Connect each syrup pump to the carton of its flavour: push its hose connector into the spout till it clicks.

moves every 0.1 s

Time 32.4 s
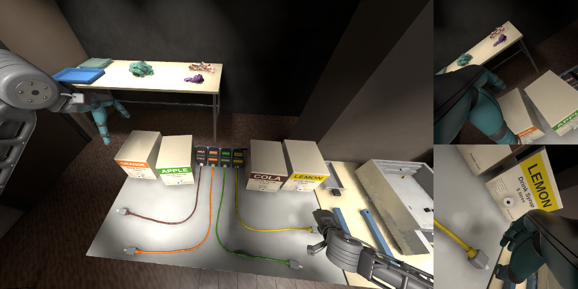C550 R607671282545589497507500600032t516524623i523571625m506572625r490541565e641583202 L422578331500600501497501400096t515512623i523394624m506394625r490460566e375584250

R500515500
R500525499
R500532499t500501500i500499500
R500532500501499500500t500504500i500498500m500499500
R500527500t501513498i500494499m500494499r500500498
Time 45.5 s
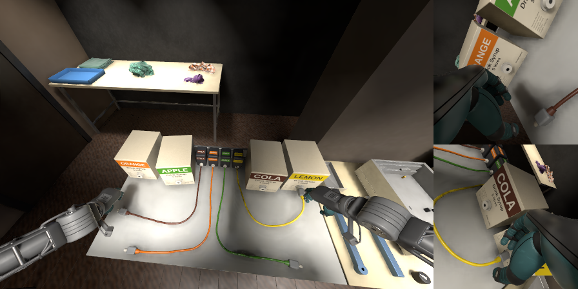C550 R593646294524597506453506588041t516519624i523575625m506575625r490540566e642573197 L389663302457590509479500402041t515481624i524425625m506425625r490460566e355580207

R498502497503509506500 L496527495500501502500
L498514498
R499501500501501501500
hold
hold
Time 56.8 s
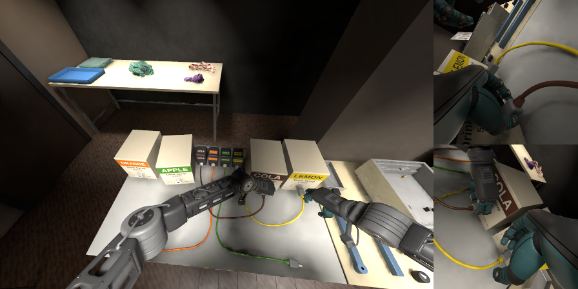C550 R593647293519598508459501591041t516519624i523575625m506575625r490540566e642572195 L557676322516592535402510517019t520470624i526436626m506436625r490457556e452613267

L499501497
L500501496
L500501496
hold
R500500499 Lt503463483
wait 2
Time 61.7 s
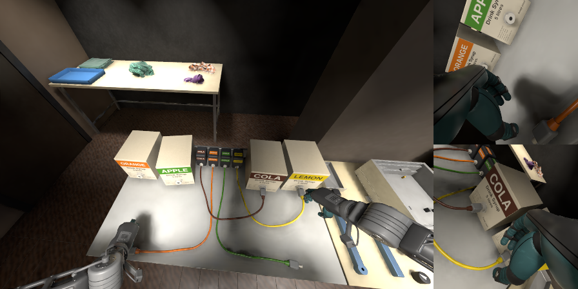C550 R593647293519598508459500591041t516519624i523575625m506575625r490540566e642572195 L413672272455589504492500400041t515481624i524425625m507425625r490459566e357590209

L501527478499498500500
L500531478500498501500
L500530485500498501500t500493499i500504499m500503499r500500499
L500524493t500497500i500503500m500503500r500501500
L500514499t500491498i500505499m500505499r500500499
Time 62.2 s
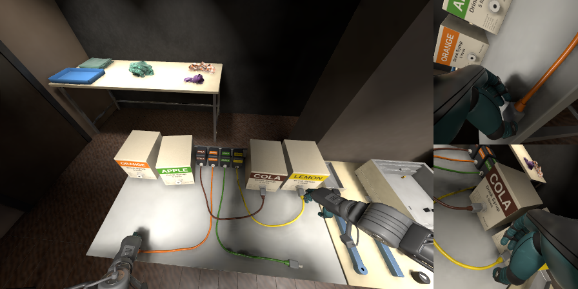C550 R593647293519598508459501591041t516519624i523575625m506575625r490540566e642572195 L413685264454589502495500400034t515477624i524428625m507428625r490460565e359597209

Lt500502501i500499501m500499501r500500501
Lt500492499i500504500m500503500r500500499
Lt500499501m500504501r500500501
Lt500497500i500505500
Lt500499501i500504500m500505500
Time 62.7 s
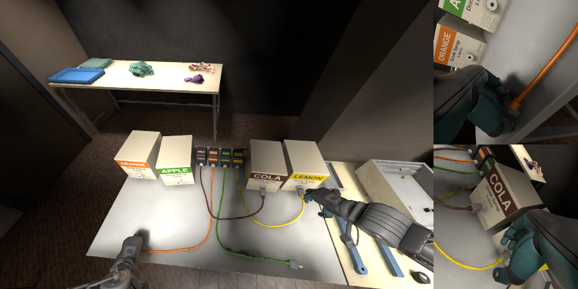C550 R593647293519598508459501591041t516519624i523575625m506575625r490540566e642572195 L413687264454589502494500400025t515473624i524432625m507432626r490460566e359598209

Lt500497501i500504501m500506500
Lt500502500i500502500m500501500
Lt501490497i499504499m499504498r500500499
Lt502479493i499508497m499509496r500500497
Lt503471489i498512495m499513494
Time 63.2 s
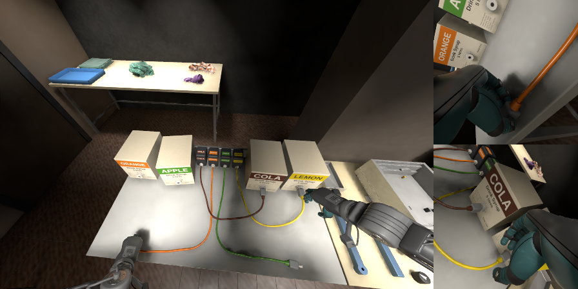C550 R593647293519598508459501591041t516519624i523575625m506575625r490540566e642572195 L413686264454589502494500400021t516471624i524435625m506435625r490460565e359598209

Lt502474490r500500497
Lt502474490i498514495m500514494r500500497
Li499514496r500500497
Lr500500497
hold
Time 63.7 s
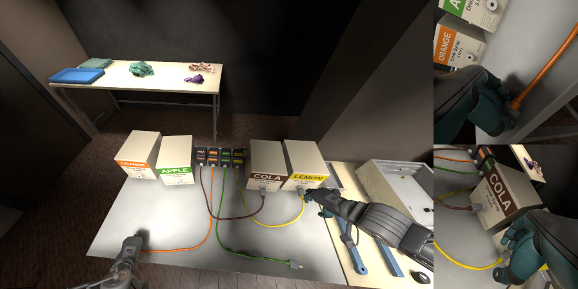C550 R593647293519598508459501591041t516519624i523575625m506575625r490540566e642572195 L413687264454589502494500400020t516470624i524435625m507435625r490460560e359598209

Lr500499497
L499494502500501500500
L498484505
L496474514497504500500r500499499
L494469525493508501500
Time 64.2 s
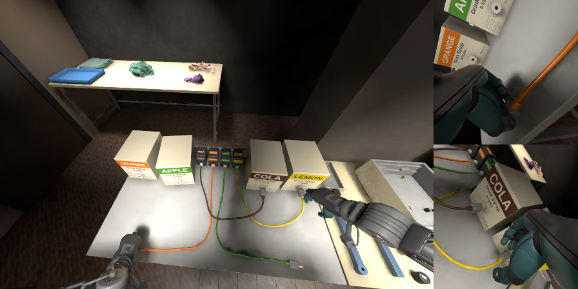C550 R593647293519598508459501591041t516519624i523575625m506575625r490540566e642572195 L412681266454589502492498400020t516471624i524435625m507435625r490458557e358594209

L492472533489511502500
L492481536487512502500r500499499
L492490536486512502500
L492493536486513503500
L492494536488515503500e503502516
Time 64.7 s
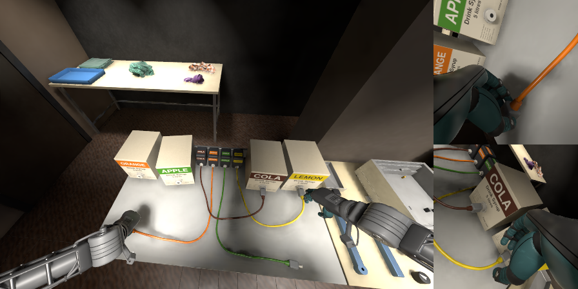C550 R593647293519598508459501591041t516519624i523575625m506575625r490540566e642572195 L408672283450586493473476407020t516470624i524435625m507435625r490457556e358590213

L492495534490517502500e502501513
L492496532493519501500e503501511
L492498529495519500500
L492499527497520500500
L492499526499520500500
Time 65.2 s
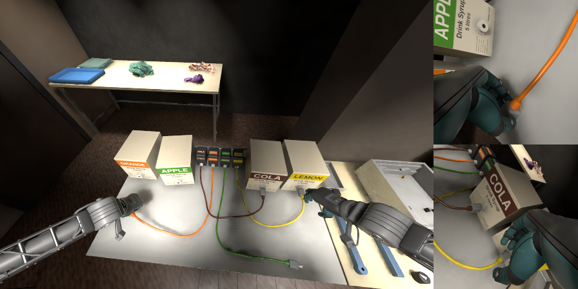C550 R593647293519598508459501591041t516519624i523575625m506575625r490540566e642572195 L404670299446584499446465423020t516470624i524435625m507435625r490457556e359590218

L493500524499520499500
L493500523500520499500
L493500521500520498500
L493500520500520497500
L493499518501519495500
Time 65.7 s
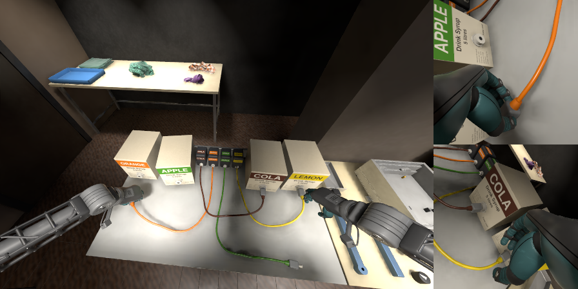C550 R593647293519598508459501591041t516519624i523575625m506575625r490540566e642572195 L401670311451586517423466446020t516470624i524435625m507435625r490457556e360590220

L494499515501519494500
L494499512501518493500
L495500510502518492500
L495500509502517490500
L495500507502517490500
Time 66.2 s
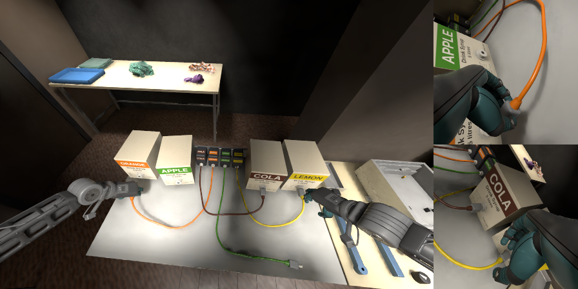C550 R593647293519598508459501591041t516519624i523575625m506575625r490540566e642572195 L399670317470590531406478472020t517470624i524435625m507435625r490457556e360590220

L495500507501517490500
L496500507501518491500
L496500508502517491500
L496500507502517491500
L496500506501514492500
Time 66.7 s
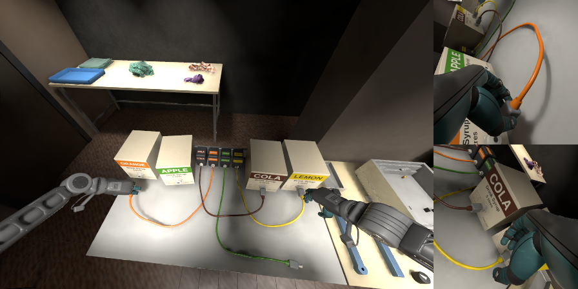C550 R593647293519598508459501591041t516519624i523575625m506575625r490540566e642572195 L398670321495592539400494500020t517470624i524435625m507435625r490457556e362594223

L497499505501511494500
L498500503500507497500
hold
L500500501500501500500
hold
hold
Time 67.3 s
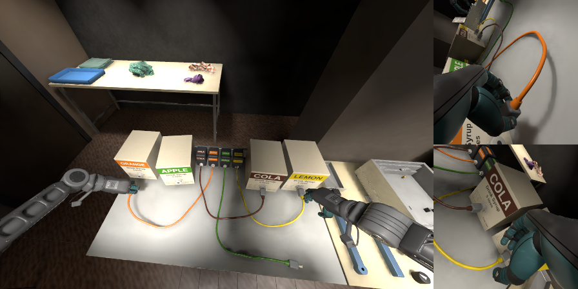C550 R593647293519598508459501591041t516519624i523575625m506575625r490540566e642572195 L398670323504592540401500511020t517470624i524435625m507435625r490457556e364597226

hold
Lt500474490m499513495
hold
hold
hold
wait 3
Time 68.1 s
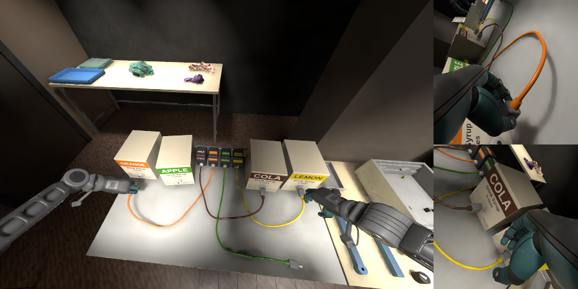C550 R593647293519598508459501591041t516519624i523575625m506575625r490540566e642572195 L398670323504592540401500511020t516470624i524435625m507435625r490457556e363597226

hold
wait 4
L498504505500501500500e503501507
L496509511500502500500
L494513518
L493514521500502500500
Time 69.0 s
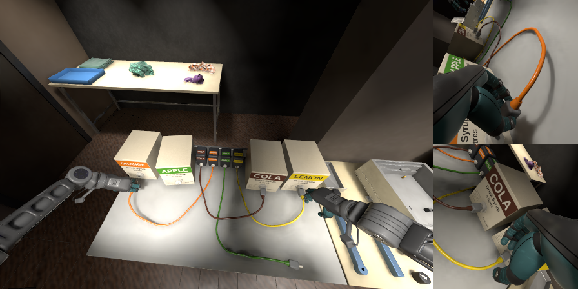C550 R593647293519598508459501591041t516519624i523575625m506575625r490540566e642572195 L396674328505592540401500513020t516470624i524435625m507435625r490457556e366599230

L495511520
L498506517500501500500
L500502513
L501501509
L501500509
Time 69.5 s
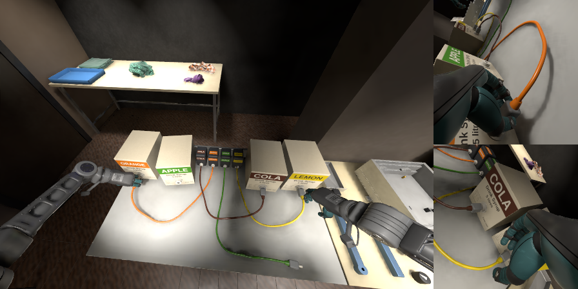C550 R593647293519598508459501591041t516519624i523575625m506575625r490540566e642572195 L395676335506592540401500514020t516470624i524435625m507435625r490457556e373604238

L501500509
L500500507
hold
hold
L501499506500500501500t500470488i497517494m498515494
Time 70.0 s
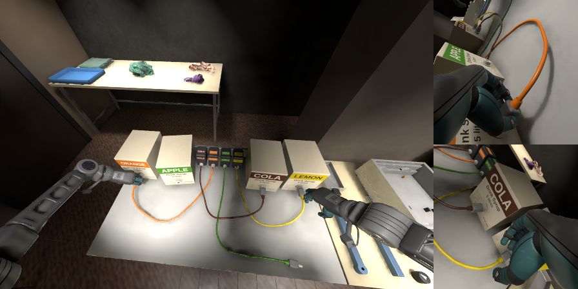C550 R592647293519598508459501591041t516519624i523575625m506575625r490540566e642572195 L395676337506592539401500514020t517470624i524435625m507435625r490457556e374604241

L501499510501500502500t501466485i497520493m498517492
L500499513501502504500t501465484m499518492
L499499514501505505500i497520492
L499498516501505506500
L499497517501504506500t502465484i496519493
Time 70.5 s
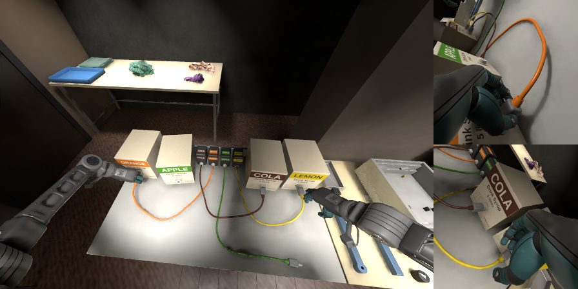C550 R593647293519598507459501591041t516519624i523575625m506575625r490540566e642572196 L395677340501592539402493520019t519469623i525434625m508435625r490457556e378604246

L499497516502502505500
hold
hold
hold
hold
L499499506
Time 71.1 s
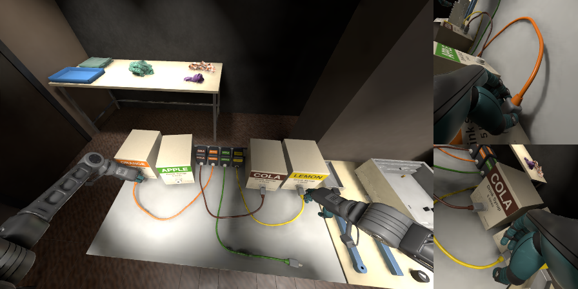C550 R593647293519598508459501591041t516519624i523575625m506575625r490540566e642572196 L395676341499592539403490522019t521467623i525432626m509434625r490457556e379603247

L500500502
L501501498
L501501496
L502501496500500500500
hold
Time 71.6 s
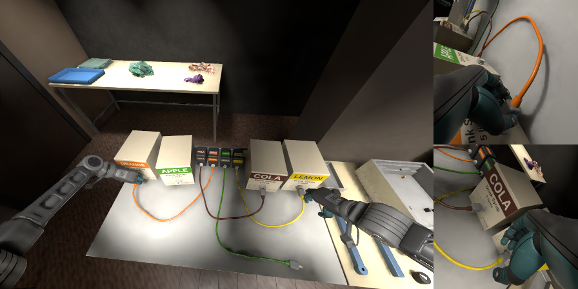C550 R592647293519598508459500591041t516519624i523575625m506575625r490540566e642572195 L395676339499591541403489521019t519469624i524433625m508435625r490457556e376603243

L501501497
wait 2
Lt501481493i499510497m499509496
L501500497t501500500i500501500m500501500
Lt500502500i500498500m500498500
L500499497t500503500i500495500m500496500
Lt499509500i500489500m500490500r500501502
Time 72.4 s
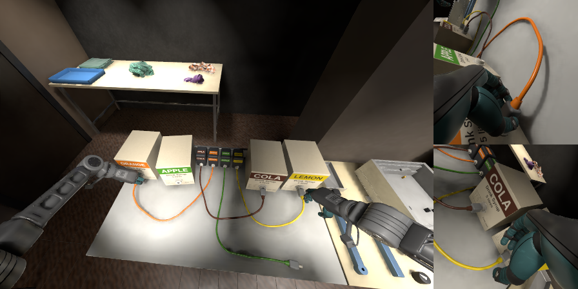C550 R593647293519598508459501591041t516519624i523575625m506575625r490540566e642572195 L396676339499592540403489521025t519473624i524431626m508433625r490457556e376603243

L500496498t497511500i500493500m499491500r500502506
L500487494t497507500i500497500m499495500r500503507e490491493
L499477489500499500500i500501500r500501506e483485486
L499469484499494502500r500500504
L502466481499489503500r500500503
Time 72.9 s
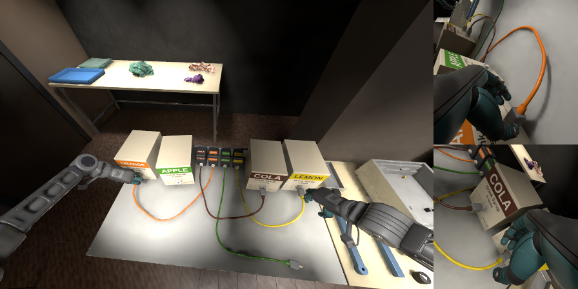C550 R592646293519598508459500591041t516519624i523575625m506575625r490540566e642572195 L395668335497592540402489518042t516482624i524425626m507425625r490460564e370598238

L506470481498484504500
L508477482498482505500
L508480485497480506500
L508481485497480506500
L507481485497480505500
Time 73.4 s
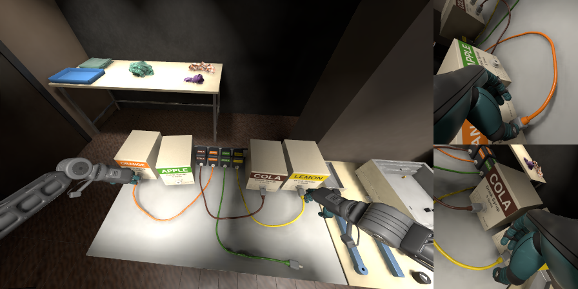C550 R593646293519598508459501591041t516519624i523575625m506575625r490540566e642572195 L398656325477592532403479488042t516482624i524425626m507425625r490460566e361588226

L508482484498480504500
L507483484498480503500
R499501499500501500500 L508485484498480502500
R496506495500504498500 L507487483499479500500
R491512489500508496500 L507489482500479499500
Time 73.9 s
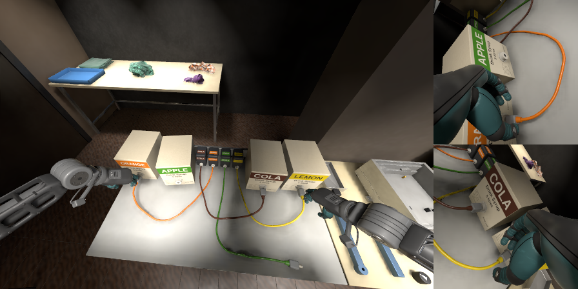C550 R592647292520598507461501592041t516519624i523575625m506575625r490540566e642573195 L401648317464591519414474457042t516482624i524425626m507425625r490460566e358583220

R485519483501512494500 L507491481500479497500
R481523479501515493500 L507493482501480495500
R479526478501517492500 L507495482502481494500
R478528477501518492500 L506497481503481493500
R477528476502518492500e492532534 L506500481504482491500
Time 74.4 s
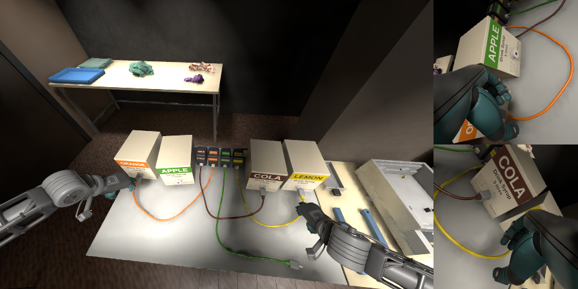C550 R584658282532595502486503599041t516519624i523575625m506575625r490540566e641582204 L404645307466594509432482429042t516482624i524425626m507425625r490460566e356579212

R478526473501518492500e487536535 L505502482504483490500
R479523471501517491500e484538534 L505503482504484490500
R480521467500516492500 L505503484504484491500
R483515471501513494500 L504503487504487493500
R488510477500510495500 L504502490503491495500
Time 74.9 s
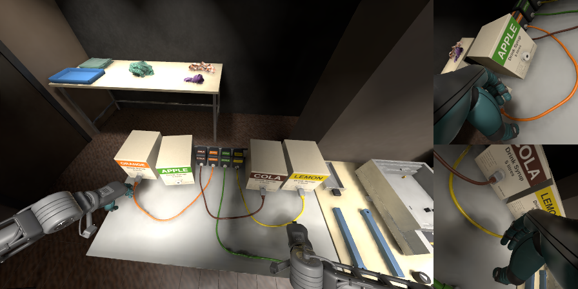C550 R574669268543590494515500599041t516519624i523575625m506575625r490540566e634599219 L407646299479597508452497412042t516482624i524425626m507425625r490460566e355573203

R495505488500505497500 L503501495501496497500
hold
hold
R500500500 L500500500
hold
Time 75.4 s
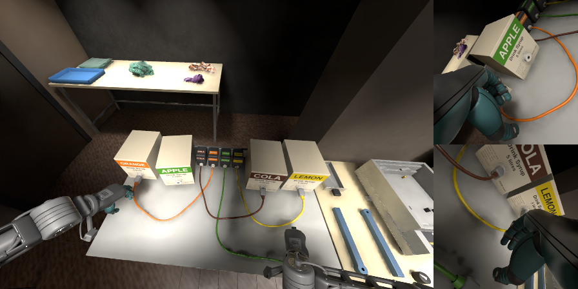C550 R573670264545589492519499598041t516519624i523575625m506575625r490540566e632603220 L408646297481598508455499411042t516482624i524425626m507425625r490460566e355572202

R500504495
R500511486
R500521476499501500500
R499530468
R499532471t500503500i500498500m500499500
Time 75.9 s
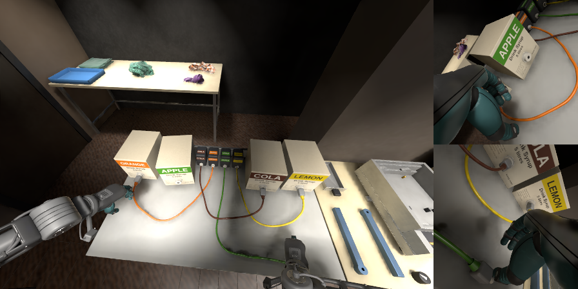C550 R572678256544589491520500598041t516519624i523575625m506575625r490540566e631606218 L408647297481598508455499411042t516482624i524425626m507425625r490460566e355572202

R500530482500501500500t500512498i500494499m500495499r500500498
R500521494t500504500i500497500m500498500r500499500
R500511500t501513498i499493499m500493499r500500498
Rt499495501i500501500m500501501r500500501
Rt499494501
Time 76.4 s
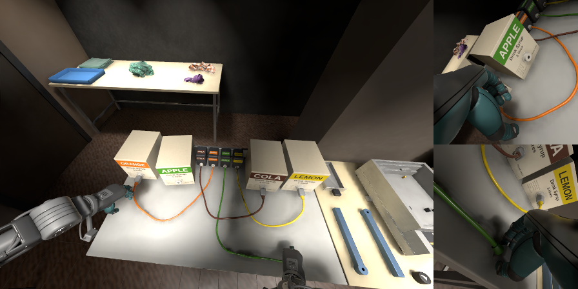C550 R572687252545589490521500598025t516529623i523569625m506569625r490540564e630610216 L408646297481598508455499411042t516482624i524425626m507425625r490460566e355572202

Rt499500500i500499500m500499500
Rt501515497i500492499m500492498r500500498
Rt502526492i499487497m500487495r500500497
Rt503524492i499488497m500488496r500500497
Rt502523492i499487497m499488496r500500497
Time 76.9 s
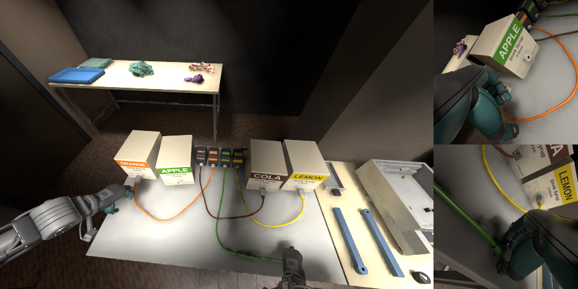C550 R572687252544589490521500598021t515531623i523567625m507567624r490540563e630610216 L408647297481598508455499411042t516482624i524425626m507425625r490460566e355572202

Rr500500497
hold
Rt503524491r500501497
hold
hold
R492492506500498500500i498488496r500501498
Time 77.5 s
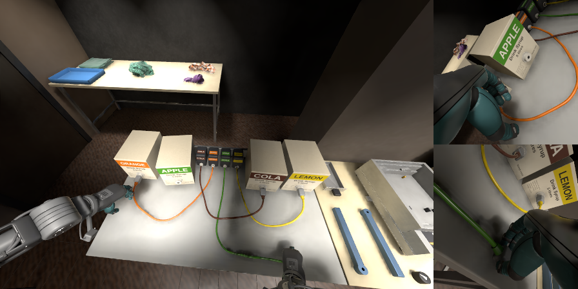C550 R572687252544589490521500598020t515531623i524566625m506567624r490541558e630610216 L408647297481598508455499411042t516482624i524425626m507425625r490460566e355572202

R483484512500497500500e493503514
R473476519500494500500e489505521
R467472523500492500500r500501499e486507525
R462471526499489500500e482509528
R460473528499487501500e480507530
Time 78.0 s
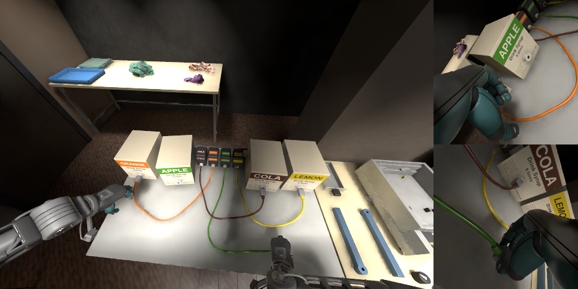C550 R559676261545589495509501600020t515531623i523566625m506566624r490543556e624613226 L408647297481598508455499411042t516482624i524425626m507425625r490460566e355572202

R460473528500485501500
R461472525500484501500
R462471521500484501500
R464472519500483501500
R465474517500483501500
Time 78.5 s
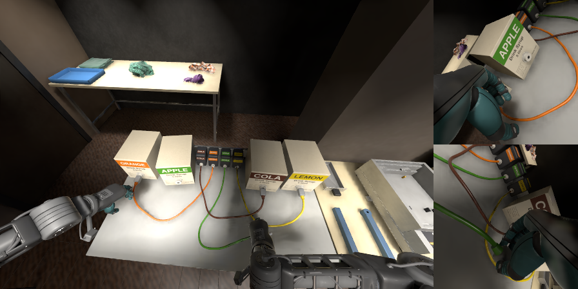C550 R540662273544590507482501598020t515531623i523566625m506566624r490543556e615614240 L408646297481598508455499411042t516482624i524425626m507425625r490460566e355572202

R466477516499483501500e484492523
R467480514499484501500
R468483513500483501500
R469487511500483501500
R469490510500483501500
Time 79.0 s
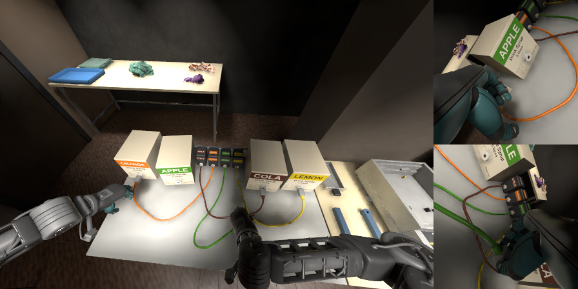C550 R523652281540590519454502589020t515531623i523566625m506566624r490543556e607611250 L408647297481598508455499411042t516482624i524425626m507425625r490460566e355572202

R469493509499483501500
R469496510500484501500e487494513
R468498509500484501500
R468500510500483501500
R468501510499483501500
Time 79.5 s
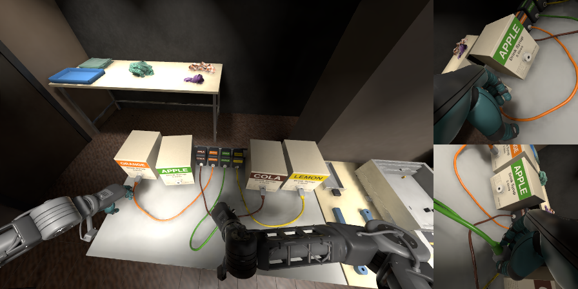C550 R507650286532590529431502572020t515531623i523566625m506566624r490543556e600609256 L408647297481598508455499411042t516482624i524425626m507425625r490460566e355572202

R468501511499483501500
R468501511499483501500
R467502512500483502500
R466503513500483502500
R465504515500483501500e481494512
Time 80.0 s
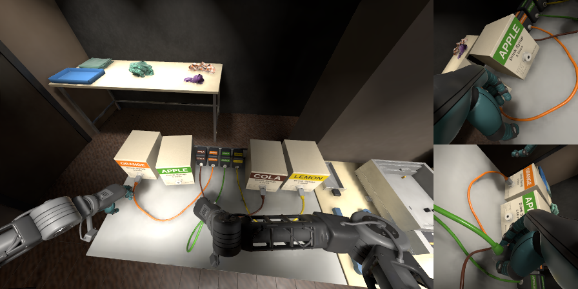C550 R490651292522591536413502549020t515531623i523566625m506567624r490543556e592608261 L408647297481598508455499411042t516482624i524425626m507425625r490460566e355572202

R464506517499483501500e478493513
R463508517499484501500e476495512
R463510517499484501500e474497510
R462512517500484501500e472498509
R461515519500485501500e470498508
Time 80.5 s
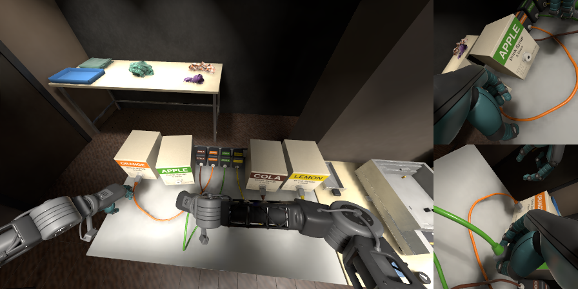C550 R472656301511591539403502522020t515531623i523566625m506567625r490543556e580605267 L408647297481598508455499411042t516482624i524425626m507425625r490460566e355572202

R461518519500485501500
R462520518500486502500
R464521517500487502500
R467522516499489501500
R470521515500490501500
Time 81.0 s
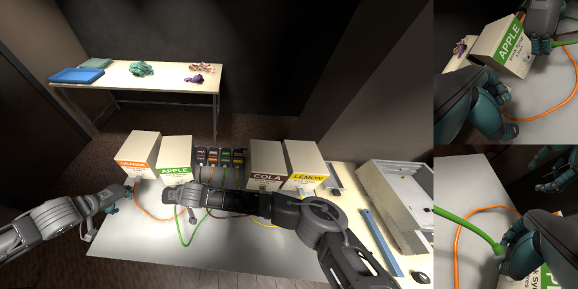C550 R453666310500592540400501499020t514531623i523566625m506567625r490543556e562605269 L408647297481598508455499411042t516482624i524425626m507425625r490460566e355572202

R476517512500492501500 L500500500
R483512508500495501500
R491507504500497500500
hold
hold
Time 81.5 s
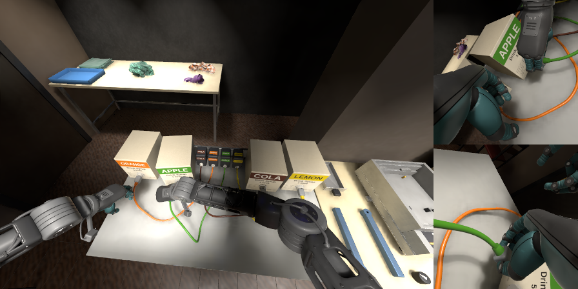C550 R445671314497592540400501490020t514531623i523566625m506567625r490543556e552606268 L408647297481598508455499411042t516482624i524425626m507425625r490460566e355572202

hold
hold
hold
hold
hold
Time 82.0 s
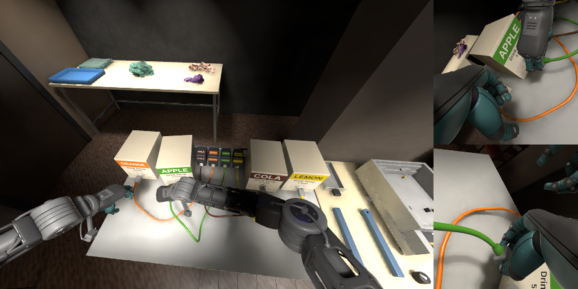C550 R445671314497592540400501490020t513531623i523566625m506567625r490543556e552606269 L408647297481598508455499411042t516482624i524425626m507425625r490460566e355572202

Rt506524491
hold
hold
hold
hold
hold
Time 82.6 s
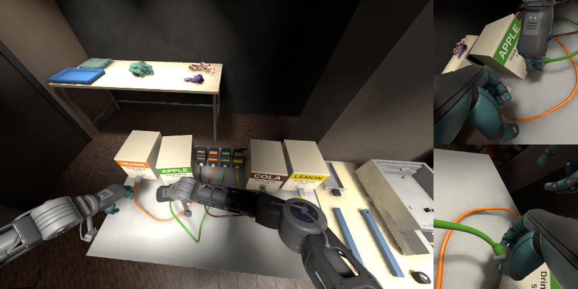C550 R445671314497592540400501490020t514531623i523566625m506567625r490543556e552606268 L408647297481598508455499411042t516482624i524425626m507425625r490460566e355572202

hold
hold
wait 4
R503504504501501500500
R507509509502502500500
R512515515503502501500
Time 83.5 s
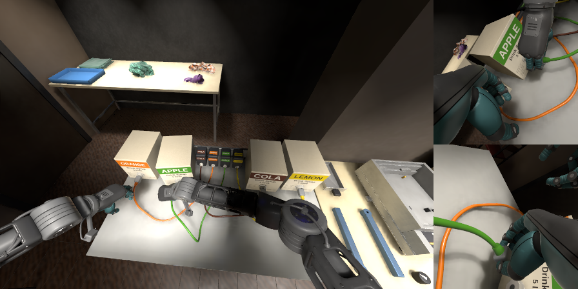C550 R447673316497591541400501492020t515531623i523566625m506567625r490543556e553607268 L408647297481598508455499411042t516482624i524425626m507425625r490460566e355572202

R513516517504502501500
R510512517503502500500
R504506515502501500500
R500502512
R500501510
